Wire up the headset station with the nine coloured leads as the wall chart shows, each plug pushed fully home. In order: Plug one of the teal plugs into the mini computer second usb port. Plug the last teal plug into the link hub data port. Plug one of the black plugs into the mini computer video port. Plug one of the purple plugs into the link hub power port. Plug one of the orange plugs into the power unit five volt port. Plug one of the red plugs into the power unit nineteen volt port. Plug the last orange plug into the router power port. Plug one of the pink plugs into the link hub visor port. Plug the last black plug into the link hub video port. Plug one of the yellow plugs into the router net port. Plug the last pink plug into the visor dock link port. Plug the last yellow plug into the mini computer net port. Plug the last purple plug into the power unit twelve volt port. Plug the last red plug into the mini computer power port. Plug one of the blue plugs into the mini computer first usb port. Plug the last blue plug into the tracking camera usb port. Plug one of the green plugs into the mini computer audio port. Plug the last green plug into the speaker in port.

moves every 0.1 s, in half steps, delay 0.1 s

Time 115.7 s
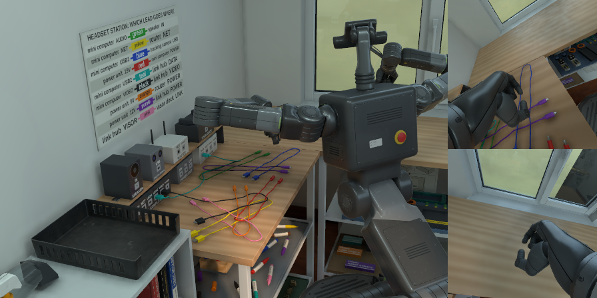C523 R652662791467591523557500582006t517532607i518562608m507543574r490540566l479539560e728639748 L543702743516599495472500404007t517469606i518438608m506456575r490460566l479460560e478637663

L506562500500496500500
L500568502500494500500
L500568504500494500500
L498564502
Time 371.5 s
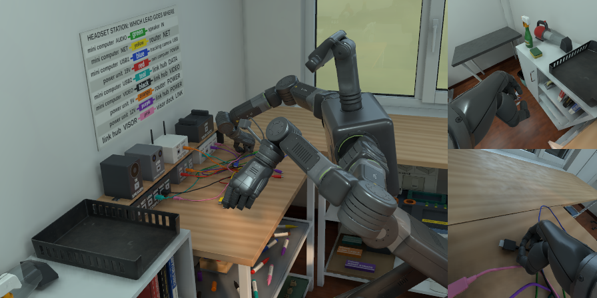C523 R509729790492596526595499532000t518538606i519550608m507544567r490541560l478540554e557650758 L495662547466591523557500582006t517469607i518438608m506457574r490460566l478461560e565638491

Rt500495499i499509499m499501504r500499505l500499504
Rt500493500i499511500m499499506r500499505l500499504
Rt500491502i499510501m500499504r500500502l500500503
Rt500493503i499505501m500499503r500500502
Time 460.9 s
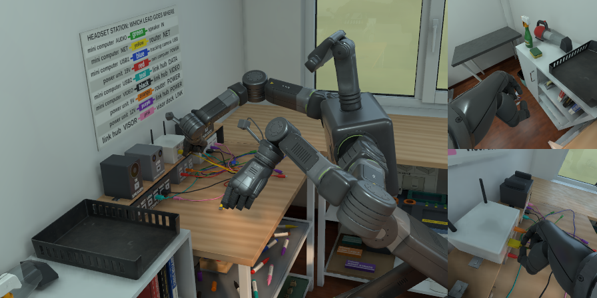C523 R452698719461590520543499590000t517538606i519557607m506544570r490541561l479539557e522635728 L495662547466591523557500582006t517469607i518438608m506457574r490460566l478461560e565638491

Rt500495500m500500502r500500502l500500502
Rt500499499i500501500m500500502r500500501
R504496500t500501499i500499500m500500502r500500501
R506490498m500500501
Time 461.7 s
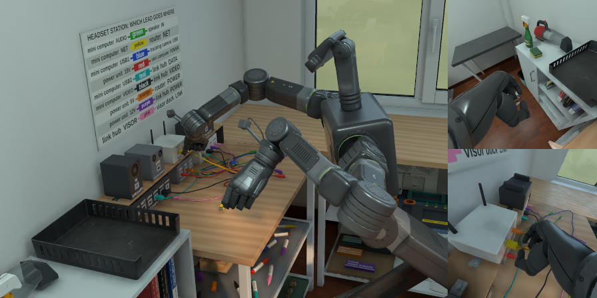C523 R454695718461590520542499591006t517531606i518563608m506543574r490540566l479539560e523634729 L495662547466591523557500582006t517469607i518438608m506457574r490460566l478461560e565638491

R542476471498496500500e510470503
R544496451498490498500e503470492
R541514431496486494500e491482481
R536534414497482492500e480500472
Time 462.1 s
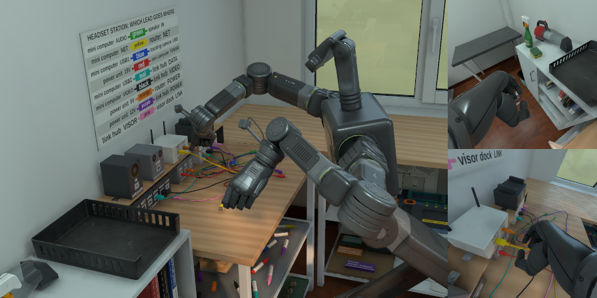C523 R461690712460590518540499592006t517531606i518563608m506543574r490540566l479539560e525628730 L495662547466591523557500582006t517469607i518438608m506457574r490460566l478461560e565638491

R527548410495478492500
R519562411495476492500
R514570415497476492500
R510568425496480494500
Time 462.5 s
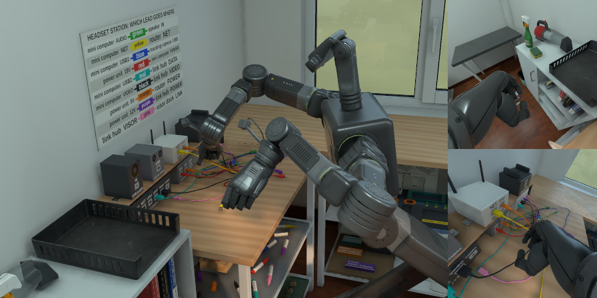C523 R467699694463593510526500597006t517531606i518563608m506543574r490540566l479539560e520630723 L495662547466591523557500582006t517469607i518438608m506457574r490460566l478461560e565638491

R507564436496486496500
R503558456498492498500
R502546474
R501526490
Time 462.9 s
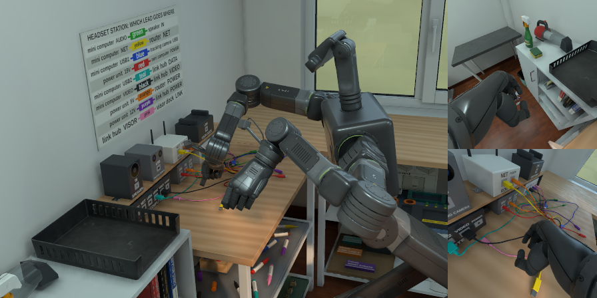C523 R468714680466594505516500599006t517531606i518563608m506543574r490540566l479539560e513639714 L495662547466591523557500582006t517469607i518438608m506457574r490460566l478461560e565638491

R500510496
hold
hold
hold
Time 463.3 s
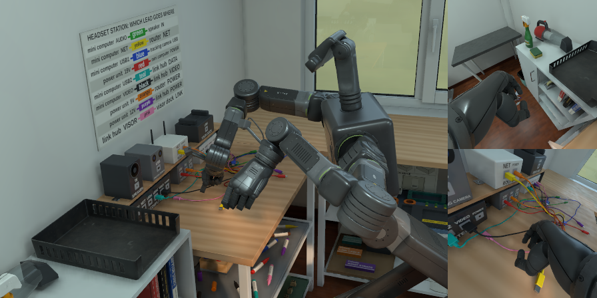C523 R468717679466594505516500599006t517531606i518563608m506543574r490540566l479539560e513640713 L495662547466591523557500582006t517469607i518438608m506457574r490460566l478461560e565638491

R496504504500498500500
R490512505500496500500
R481522507500488500500
R477530506500482500500
R475534508500480500500
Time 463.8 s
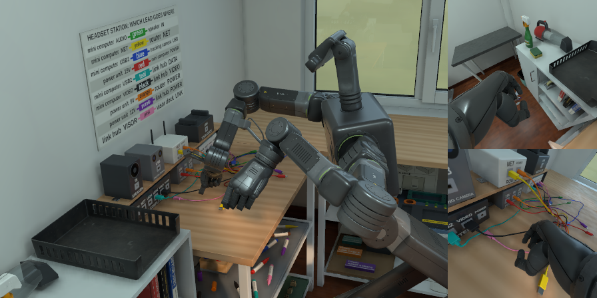C523 R465720679466594503510500599006t517531606i518563608m506543574r490540566l479539560e513642713 L495662547466591524557500582006t517469607i518438608m506457574r490460566l478461560e565638491

R479536506500482500500
R486530505500488500500
R492522503
R498518502
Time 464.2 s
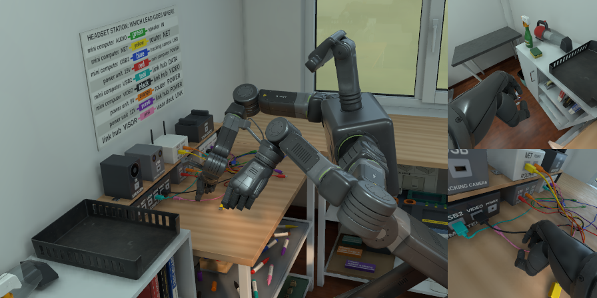C523 R462726680466594500500500600006t517531606i518563608m506543574r490540566l479539560e513645713 L495662547466591523557500582006t517469607i518438608m506457574r490460566l478461560e565638491

R502518502
R502516500
R502512502
R502508500
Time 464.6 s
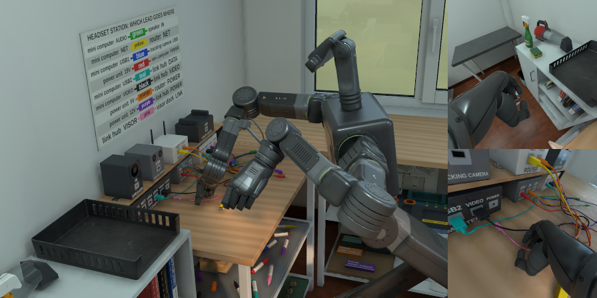C523 R461730680466594500500500600006t517532606i518563607m506543574r490540566l479539560e512647712 L495662547466591524557500582006t517469607i518438608m506457574r490460566l478461560e565638491

hold
Rt500499501
R502506502t500504501i500496501
hold
hold
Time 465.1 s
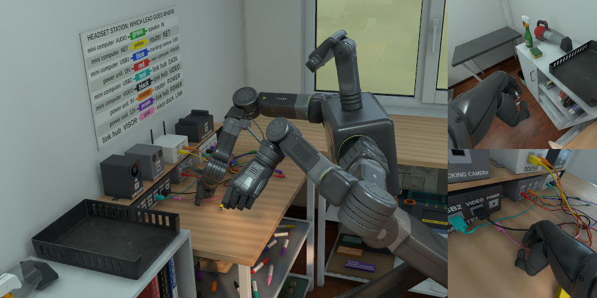C523 R461730680465594500500500600004t518533606i518561607m506543574r490540566l479539560e512647712 L495662547466591524557500582006t517469607i518438608m506457574r490460566l478461560e565638491

Ri501495500
Rt499502500
Ri500495500
Rt499502501i500496501
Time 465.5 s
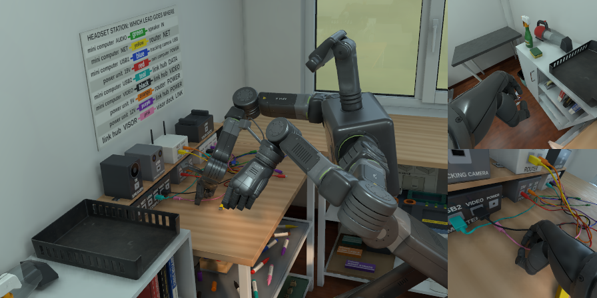C523 R461730680465594500500500600000t518536606i519556607m506543574r490540566l479539560e512647712 L495662547466591524557500582006t517469607i518438608m506457574r490460566l478461560e565638491

Rt499502501i500496501
Rt500503501i501496501
Ri501496499
Rt500503500i501496499
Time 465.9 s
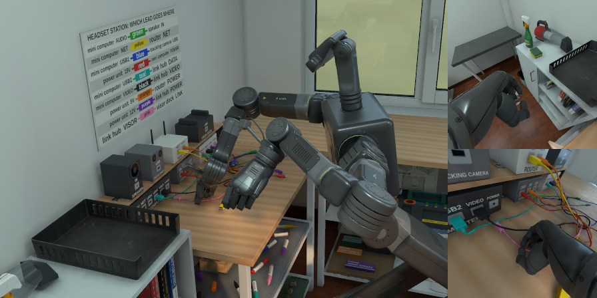C523 R461730680465594500500500600000t518538606i519552608m506543574r490540566l479539560e512647712 L495662547466591524557500582006t517469607i518438608m506457574r490460566l478461560e565638491

Rt499501500i499500500
Rt500502498i500497498l500500499
Rt500506497i501493496m500500497r500500497l500500497
Rt501509495i502491494l501500497
Ri502491495m500500497r500500497
Rm500500497r500500497l501501498
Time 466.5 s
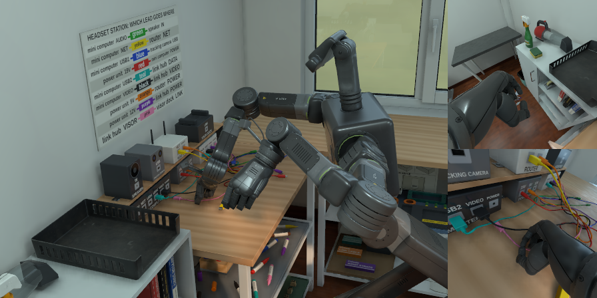C523 R461730680465594500500500600000t518538605i519551607m506544571r490540563l479539557e512647712 L495662547466591524557500582006t517469607i518438608m506457574r490460566l478461560e565638491

Rm500500497l501500498
Rm500500497r500500497l500500498
Rm500500497r500500497l500500498
Rm500500497l500500498
Rm500500497r500501497l500501498
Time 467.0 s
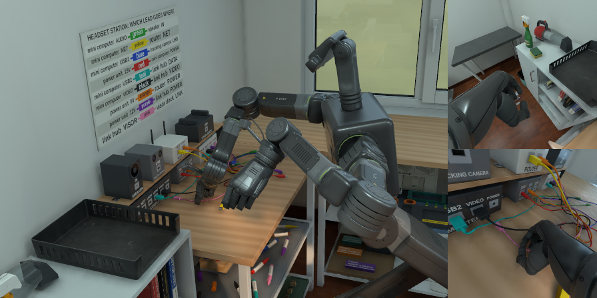C523 R461730680465594500500500600000t518538605i519551607m506544567r490540560l479540554e512647712 L495662547466591524557500582006t517469607i518438608m506457574r490460566l478461560e565638491

R504498500m500500497l500501498
R504492500
R502488500m500501498r499501499l500501499
R506486500t501508496i502493495l500501499
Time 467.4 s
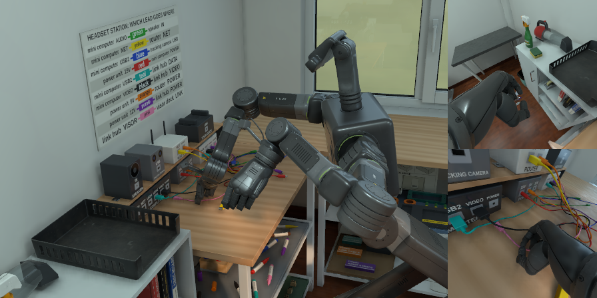C523 R461730680466594500500500600000t518538606i519551607m507544564r490541557l479541552e512647712 L495662547466591523557500582006t517469607i518438608m506457574r490460566l478461560e565638491

R524488496t500505498i501495497m500501499r499501499
R545492489t500504498i501496498r500502499
R557494486
R561494485m500500501r500501500
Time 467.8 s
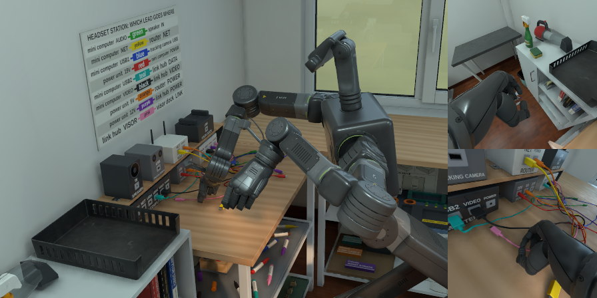C523 R467728678466594500500500600000t518538606i519551608m507545563r490542556l478542551e513646713 L495662547466591524557500582006t517469607i518438608m506457574r490460566l478461560e565638491

R559494484
R555496486l500500501
R537504491
R518512497
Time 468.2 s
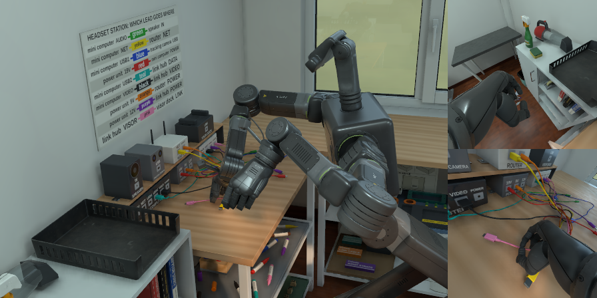C523 R476727676466594500500500600000t518538606i520551608m507545563r490543556l478542551e513645714 L495662547466591524557500582006t517469607i518438608m506457574r490460566l478461560e565638491

R504512500
hold
hold
hold
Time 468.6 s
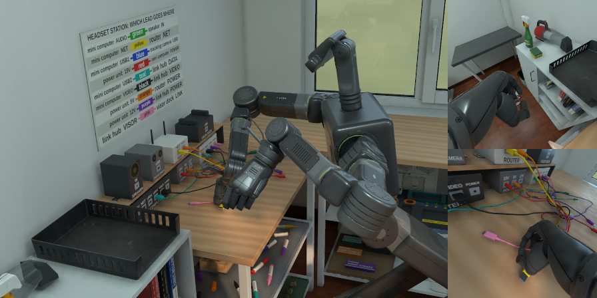C523 R479729675466594500500500600000t518538606i520551608m507545563r490543556l478542552e513647713 L495662547466591523557500582006t517469607i518438608m506457574r490460566l478461560e565638491

Rt500504498
Rt500501499i500500499m500499503r500499502l501499501
Rt500495501i499508500m500500506r500497504l501498504
Rt499491502i498513500m500500506r500498508l501498507
Rm500500506r500499507
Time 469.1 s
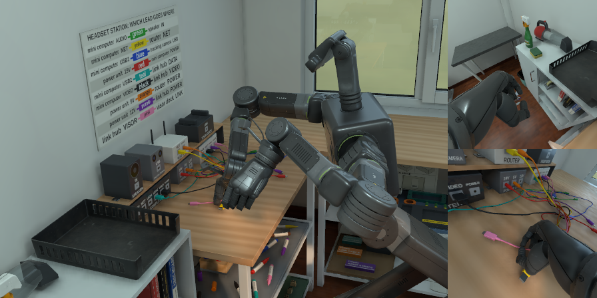C523 R479729675466594500500500600002t518534607i519558608m507545569r490540561l478540555e513647713 L495662547466591524557500582006t517469607i518438608m506457574r490460566l478461560e565638491

Rt500495500i499507500m500499505
Rm500499504r500500502
Rr500500501l500499501
R502496502r500500501
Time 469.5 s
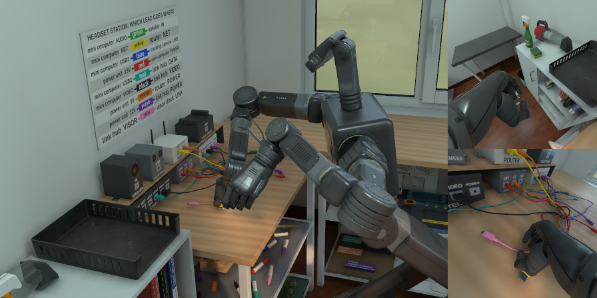C523 R479729675466594500500500600010t518529607i518565608m507543574r490540565l479539559e513647713 L495662547466591524557500582006t517469607i518438608m506457574r490460566l478461560e565638491

R502484502
R502466502e504474506
R500446502e505462508
R502438500e507458509
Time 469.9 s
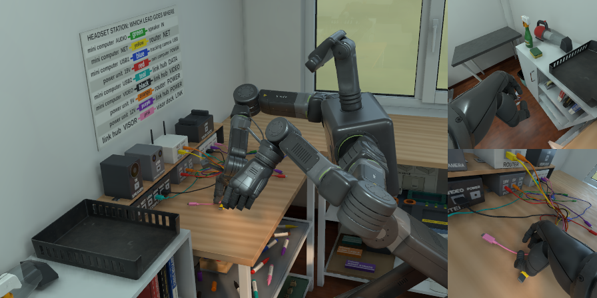C523 R478723675466594500500500600010t518529607i518565608m507543574r490540566l478539560e514643714 L495662547466591523557500582006t517469607i518438608m506457574r490460566l478461560e565638491

R502454500
hold
R502496502
hold
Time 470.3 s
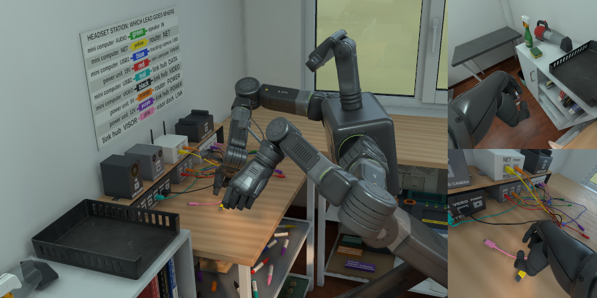C523 R479718675466594500500500600010t518529607i518565608m507543574r490540566l478539560e514639715 L495662547466591524557500582006t517469607i518438608m506457574r490460566l478461560e565638491

hold
hold
R486502501498502498500t500502499i500499499
R470508500499506492500t500507497i501494497m500500498r500500499l501501498
R454514495499512486500t500502499i500499499m499500500r500500501l501500500
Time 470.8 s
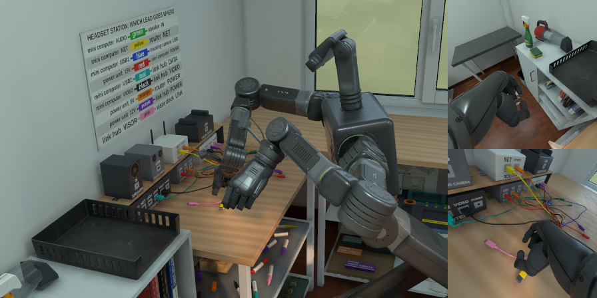C523 R476718675468595500502500600007t518531606i518563607m507543574r490540566l478539559e514640714 L495662547466591523557500582006t517469607i518438608m506457574r490460566l478461560e565638491

R451520490499516482500t501506498i501494498m500500499r500500498l501501499
R451526490498518480500t500498502i500501502m500500501r500500501l500500501
R454530493497516482500t500501500i500497500r500500499l500500499
R468528496497512488500t499497502i499503502m500500501r500500501l500500501
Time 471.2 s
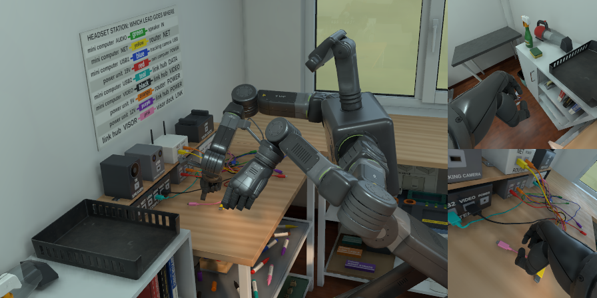C523 R466724673481598502513500599003t518533606i518561607m506543573r490540566l479539559e510645706 L495662547466591523557500582006t517469607i518438608m506457574r490460566l478461560e565638491

R482524497
R490522499t500498501
R494522502
R498516504
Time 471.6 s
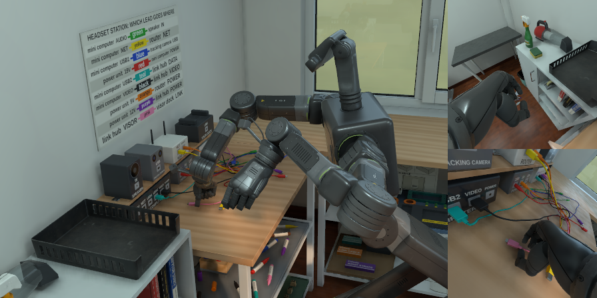C523 R463729672483599502516501599006t518532607i518563608m506543574r490540566l479539560e509649702 L495662547466591523557500582006t517469607i518438608m506457574r490460566l478461560e565638491

R500510502
hold
hold
R502500502t500503500i500497500
Rt500505500i501495500
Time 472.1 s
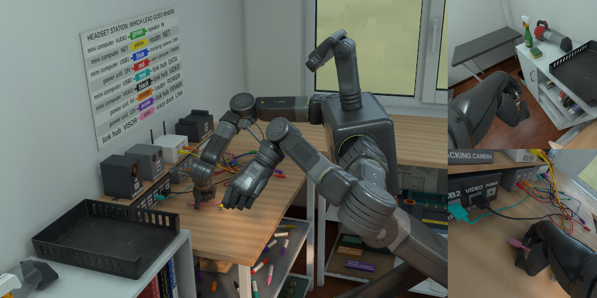C523 R463730673483599502515501599006t518532606i518563608m506543574r490540566l479539560e509650702 L495662547466591524557500582006t517469607i518438608m506457574r490460566l478461560e565638491

hold
Ri501495500
Ri500495500
Rt500499500
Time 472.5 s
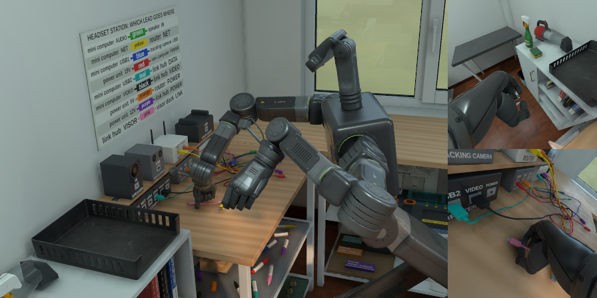C523 R463730673483599502515501599000t518536606i519558608m506543574r490540566l479539560e509650702 L495662547466591524557500582006t517469607i518438608m506457574r490460566l478461560e565638491

Rt500502497i500496497
Rt502515490i503486490m500500497r500500497l500500498
Rt503525482i505478482
Rt504526481i506477482m500500497r500500497l501500497
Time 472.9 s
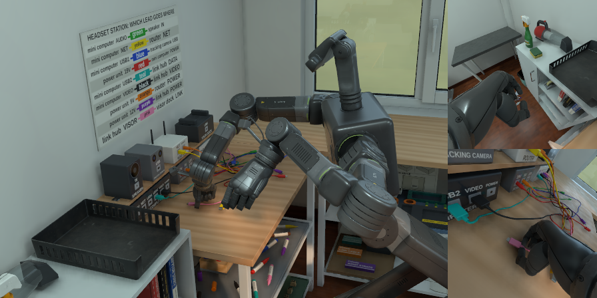C523 R463731673483599502515501599000t518538604i519553605m506543572r490540565l479539559e509650702 L495662547466591523557500582006t517469607i518438608m506457574r490460566l478461560e565638491

Rt504524483i505478484m500500497r500500497l501501497
Rt503521486i504481487m500500497r500500497
Rt503518489i504483489m500500497r500500497l500500498
Rt502515491i503486491m500500497r500500497l500500498
